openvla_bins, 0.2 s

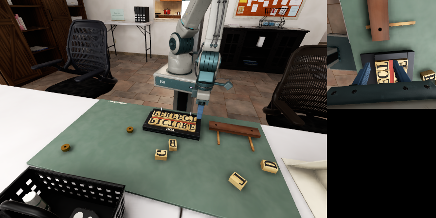R 162 13 657, -1 82 57, -24 55 -80, 54. Base. Camera 476, 1 -82 -57

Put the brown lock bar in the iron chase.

165 132 118 128 128 128 155 128 128 128
